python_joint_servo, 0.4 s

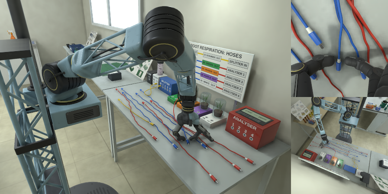R joints 63 64 52 115 96 -50 -109, 593 -252 5, 0 -11 -99, 87 -48 5, 22, tips 0 -24 157, 30 125 157, 0 22 160, -30 125 157. Torso joints 607. Base. Camera -23 -839 659, 46 78 -43, 86 -51 0
arm.servo_j([1.105, 1.115, 0.901, 2.012, 1.680, -0.872, -1.904])
arm.gripper.move(0.022)
arm.move_thumb(0.000, -0.024, 0.157)
arm.move_index(0.030, 0.125, 0.157)
arm.move_middle(0.000, 0.022, 0.160)
arm.move_ring(-0.030, 0.125, 0.157)
torso.move(0.607)
base.move(0.000, 0.000, 0.000)

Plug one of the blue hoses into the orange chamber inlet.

arm.servo_j([1.102, 1.116, 0.901, 2.011, 1.680, -0.872, -1.902])
arm.gripper.move(0.014)
arm.move_thumb(0.000, -0.018, 0.158)
arm.move_middle(0.000, 0.017, 0.160)
